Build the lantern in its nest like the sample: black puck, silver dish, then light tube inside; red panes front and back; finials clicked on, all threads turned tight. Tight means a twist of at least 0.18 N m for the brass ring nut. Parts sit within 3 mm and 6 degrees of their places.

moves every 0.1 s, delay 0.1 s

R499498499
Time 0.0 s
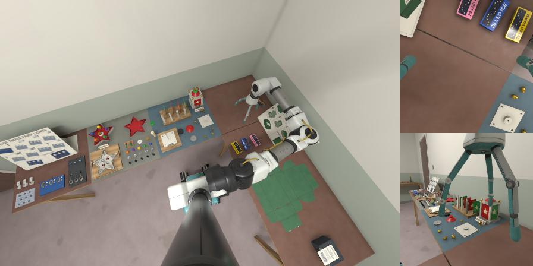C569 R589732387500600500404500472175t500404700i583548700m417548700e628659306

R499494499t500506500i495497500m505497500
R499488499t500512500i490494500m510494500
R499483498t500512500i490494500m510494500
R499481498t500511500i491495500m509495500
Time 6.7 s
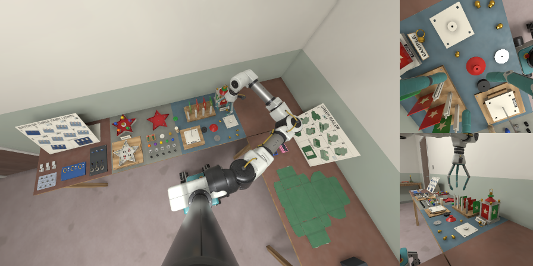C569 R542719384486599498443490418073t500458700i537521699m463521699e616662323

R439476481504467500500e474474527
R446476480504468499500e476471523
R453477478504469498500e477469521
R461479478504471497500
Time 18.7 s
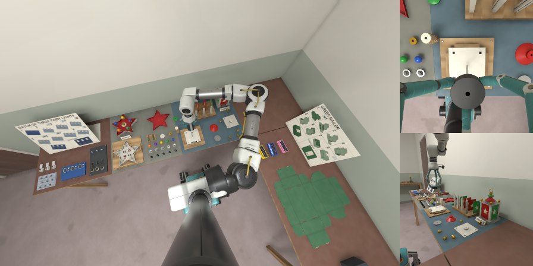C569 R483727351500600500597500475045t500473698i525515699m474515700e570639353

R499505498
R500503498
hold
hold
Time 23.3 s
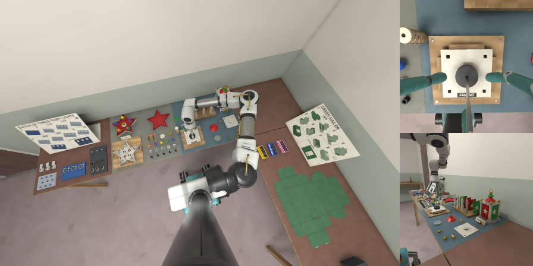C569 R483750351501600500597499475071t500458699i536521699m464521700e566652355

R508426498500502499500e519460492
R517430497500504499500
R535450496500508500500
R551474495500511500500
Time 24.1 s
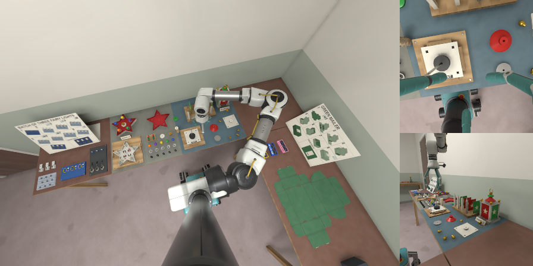C569 R506727350501600500591499457072t500458699i536521699m464521700e590639345

R553551495500512500500
R552551495500512499500
R551552495500511500500
R549553495500511500500e536520467
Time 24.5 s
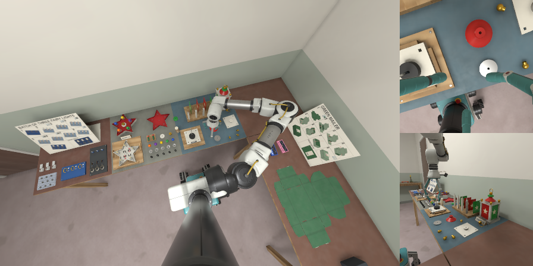C569 R524745349500600499583499445072t500458699i536521699m464521700e606648335

R541556496500509500500e525519475
R531557497501507500500e514516485
R518550498e503516495
R509539498
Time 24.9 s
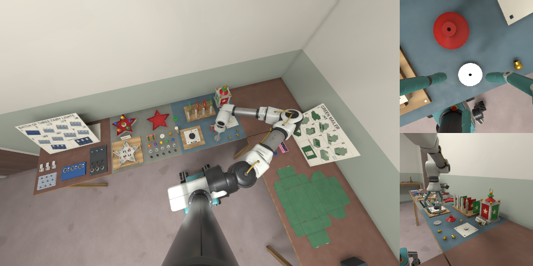C569 R537764348500600499577500437072t500458699i536521699m464521700e614654327

R502523498
hold
R499502499
hold
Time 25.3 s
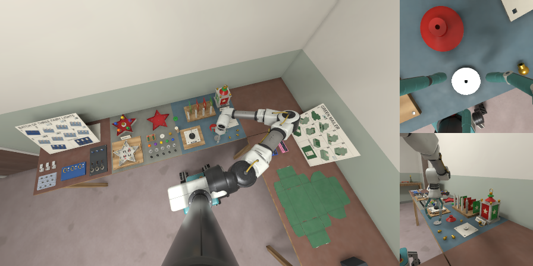C569 R539773348500600500577500436072t500458699i536521699m464521700e614657327

hold
R499500498
R499502499
R499505499
R499506499
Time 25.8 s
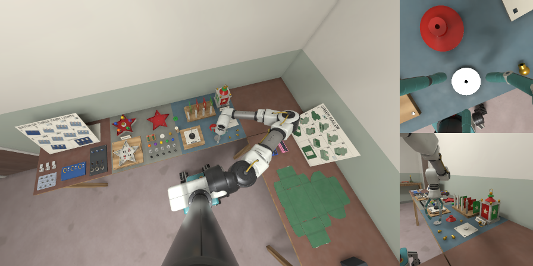C569 R539773348500600500577500436072t500458699i536521699m464521700e614658327

R499506498
R499506498
R499506498
R499506499
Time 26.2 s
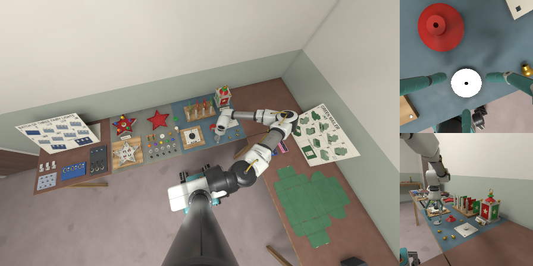C569 R538776348500600500577500436072t500458699i536521699m464521700e613659328

R499506499
R499506499
R499506498
R499506498
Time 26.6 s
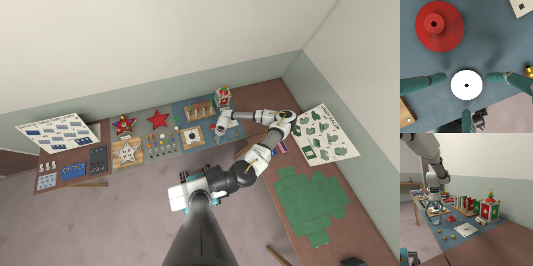C569 R538778348500600500577500436072t500458699i536521699m464521700e612660329

R499506499
R499506499
R499506499
R500506499
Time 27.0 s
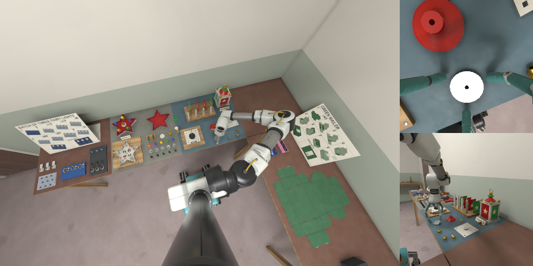C569 R538781348500600500577500436072t500458699i536521699m464521700e611661329

R500506499
R500506499
R499505498
R499499499
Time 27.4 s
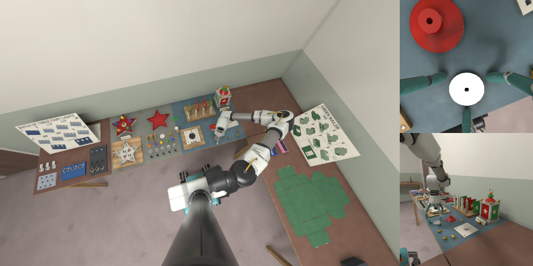C569 R538782348500600500577500436072t500458699i536522699m464522699e611662330

hold
R500498499
Ri500499500
Rm499499500
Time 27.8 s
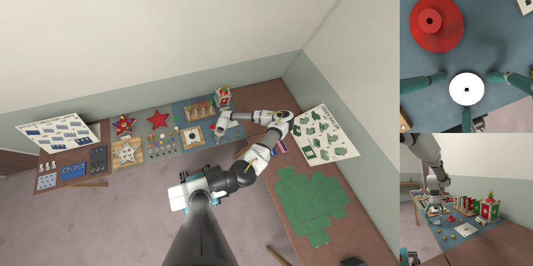C569 R538782348500600500577500436072t500458699i536522699m464521699e611662330

hold
R499499499t500504500i496498500m504498500
Rt500505500
Ri496498500m505498500
Rt500504500i496498500m504497500
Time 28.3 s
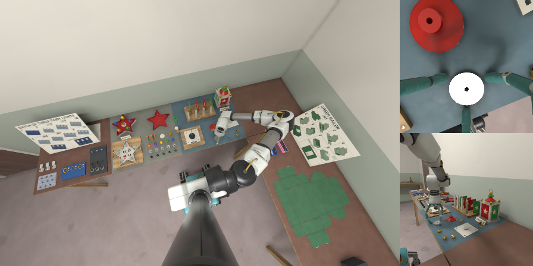C569 R538782348500600500577500436066t500461699i534520699m466520699e611662330

Rt500504500i496497500m504497500
Rt500504500i496497500m504497500
Rt500504500i496497500m504498500
Rt500504500i496498500m505498500
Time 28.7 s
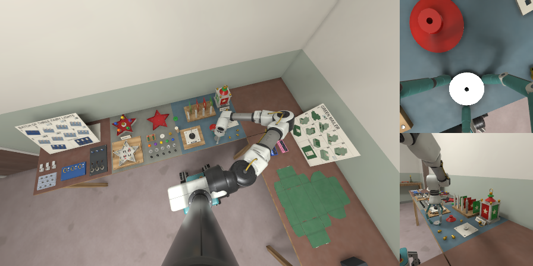C569 R538782348500600500577500436055t500466699i529517699m470517700e611662330

Rt500504500i496498500m505498500
Rt500501500m503498500
Rt500507498i489494497m511494497
Rt500514496i481489494m519489494
Rt500517496i479488493m522487493
hold
Ri480488494
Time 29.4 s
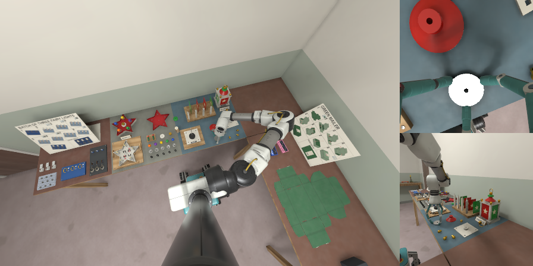C569 R538782348500600500577500436048t500470699i526515699m473516699e611662330

hold
Rm520487494
hold
R499498499
R499489499
R498477499
R489463499500499500500
R478452499500498499500
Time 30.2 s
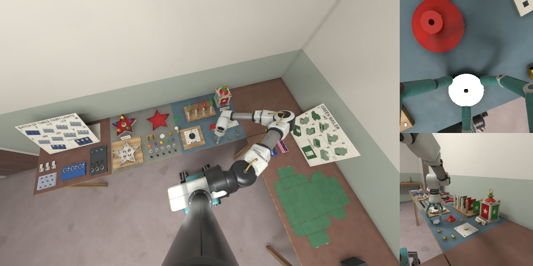C569 R538780348500600500577500436048t500470699i526515699m473516699e612661329

R465446501500496499500e487482514
R456444501500494499500e479480521
R452444501500493500500e472478524
R450444500499493500500e470481524
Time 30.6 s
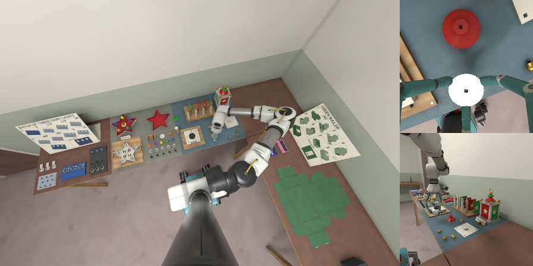C569 R529763349500600500579500439048t500470699i526515699m473516699e608655333

R450444501499494500500e469479524
R450444501500494500500e467478522
R450445501500494500500e464476521
R450444500500493500500
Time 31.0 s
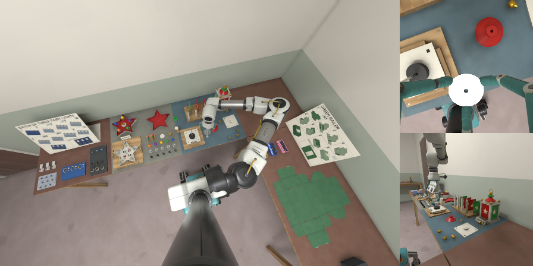C569 R512744349500600500584500445048t500470699i526515699m473516699e596648341

R450445500500493500500
R450445501500493500500
R451458501500494500500
R453475501500494500500
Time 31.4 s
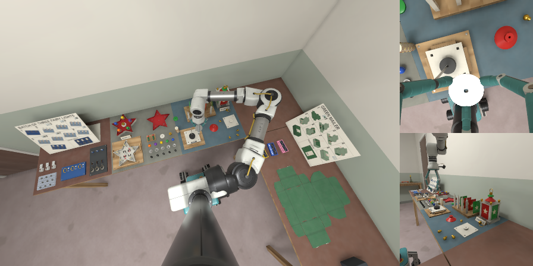C569 R496726350501600500588500452048t500470699i526515699m473516699e582639348

R465498500500495500500
R480514499e483504506
R492516499e496505502
R499510498e502503500
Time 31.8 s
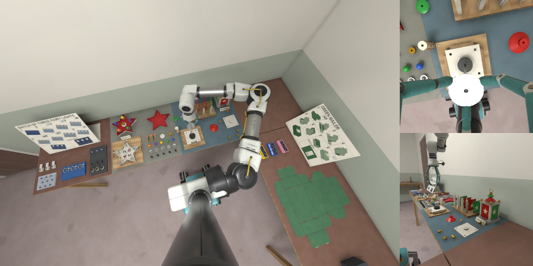C569 R484722351501600500591499458048t500470699i526515699m473515699e571637352

Re502505500
hold
hold
hold
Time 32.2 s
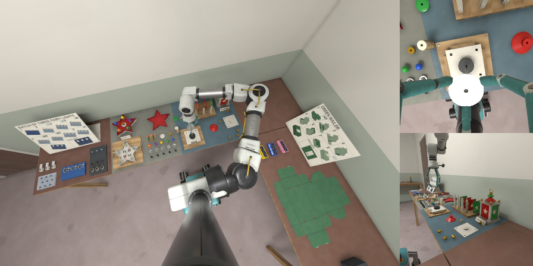C569 R483725350501600500591499458048t500470699i526515699m473515699e570638353

R499500499
R499502499
R500504500
R500505500
R500505499
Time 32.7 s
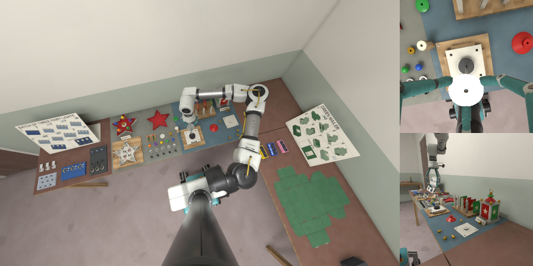C569 R483726351500600500591500458048t500470699i526515699m473515699e570639353

R500505498
R499505498
R499506499
R499506499i481487494m520486493
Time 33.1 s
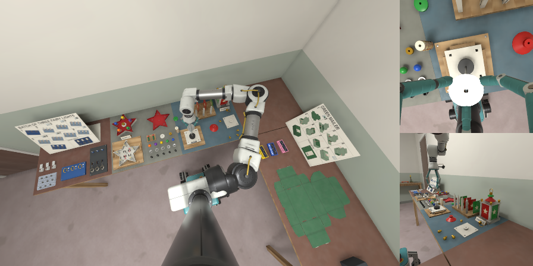C569 R483728351500600500591499458048t500470699i526515699m473515699e570640353

R499506499
R499504499
hold
hold
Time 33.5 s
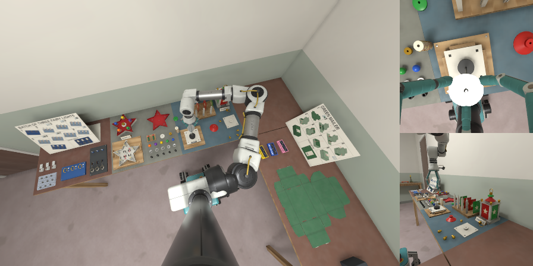C569 R483730351501600500591499458048t500469699i526514699m473515699e570641353

hold
R500505498
R500510498
R500514498
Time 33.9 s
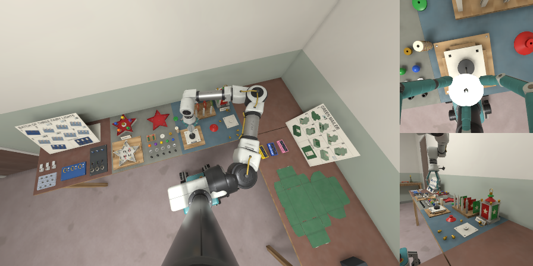C569 R483731351500600500591500458048t500469699i526514699m473515699e570642353

R500515498
R499519498
R499523498500500501500e501512501
R499529498e498513501
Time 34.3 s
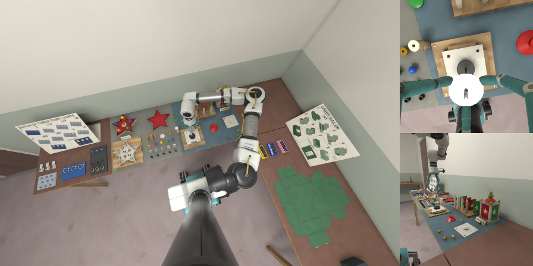C569 R483737351501600500591499458048t500469699i526514699m473515699e569644354

R500534499
R500538499500500500500
R499539499
R499539499
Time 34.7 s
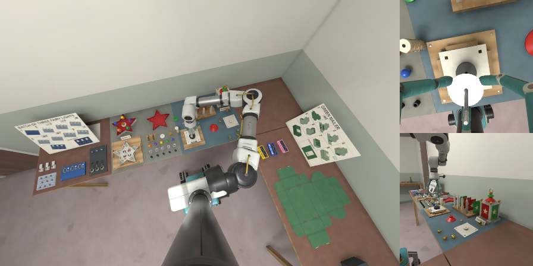C569 R483749351500600499591500458048t500469699i526514699m473515699e568649354

R499538498
R499533498
R500527498
R500517499i480489494m519486494
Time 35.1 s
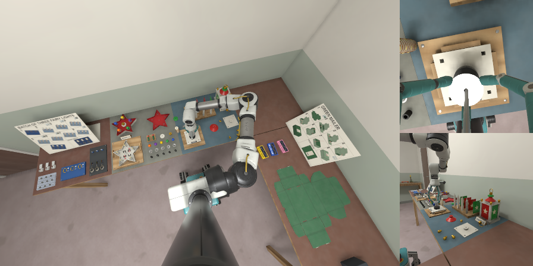C569 R483761350500600499591500458048t500469699i526514699m474515699e566656355

hold
hold
R499499498
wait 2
Rt500508498i490494497m510493497
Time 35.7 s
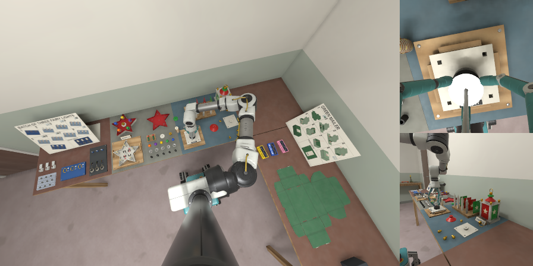C569 R484765350500600500591500458048t500469699i526515699m473515699e566659354

Rt500501500i499500500m500500501
Rt500499500i501500500m499500500
Rt500499500i501501500m499501500
Rt500498500i501501500m499501500
Rt500498500i502501500m498501500
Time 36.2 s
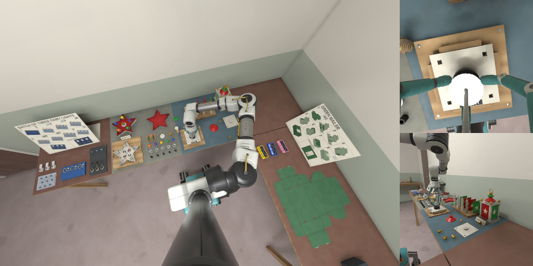C569 R483765350500600500591500458052t500467699i528516699m471516699e566659355

Rt500494500i506504500m495503500
hold
hold
hold
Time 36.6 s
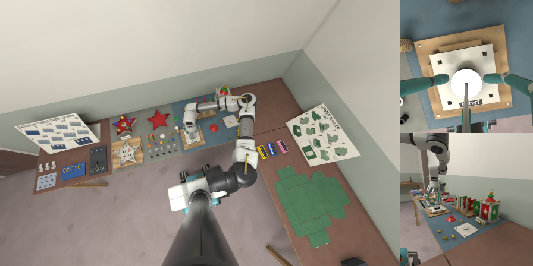C569 R483765350500600499591500458064t500461699i533519699m467519699e566659355

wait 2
R499487499
R495476501
R480470507500501500500
R462472514500503500500e468487506
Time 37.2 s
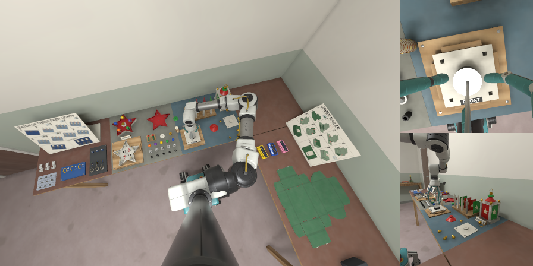C569 R483760351500600499591500458065t500461699i534520699m466519699e566657355

R445480521500504500500e453493507
R436487525500504499500
R434493525501504500500
R438498523501504500500
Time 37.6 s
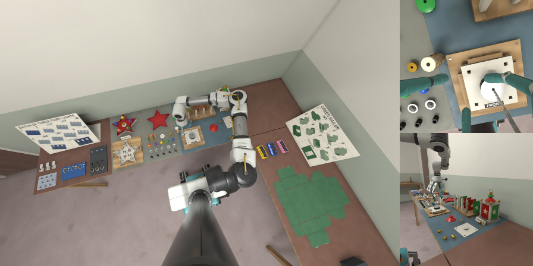C569 R465755358500600499589499454065t500461699i534520699m466519699e552655357

R454507517501504500500
R472514510
R487513504
R496508501
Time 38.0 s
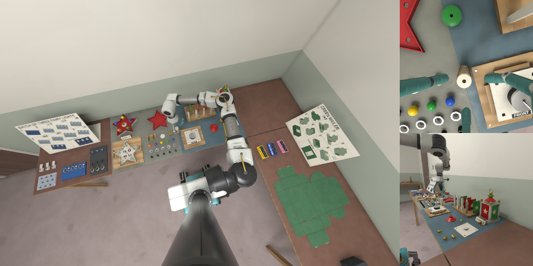C569 R451757364501600499587499451065t500461699i534520699m466519699e536658356

hold
hold
hold
R499508500t500502500i498499500m502499500
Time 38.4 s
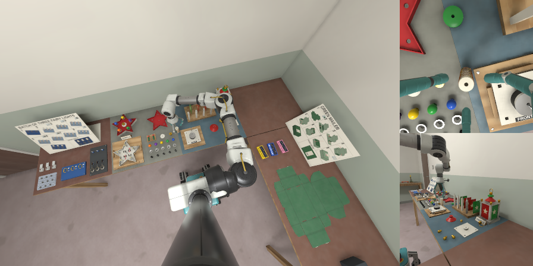C569 R451759364500600500587499450065t500461699i534520699m466519699e535660356

R499516501501500501500t500507500i496497500m504498500
R499522500t500509500m504498500
R499521500t500504500i496497500m504498500
R499514499t500503500i496498500m504498500
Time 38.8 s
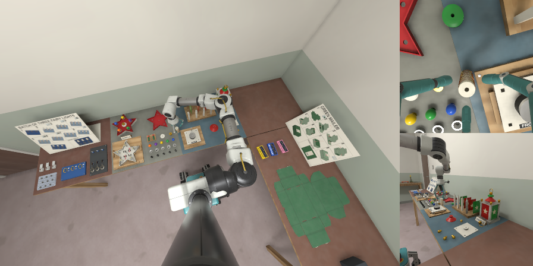C569 R450764365500600500587500450054t500469699i530517699m470517699e535662356

Ri496498500m504498500
Rt500504500i495498499m505497499
Rt500501500i499499500m501499500
Rt500504500i495497499m506497499
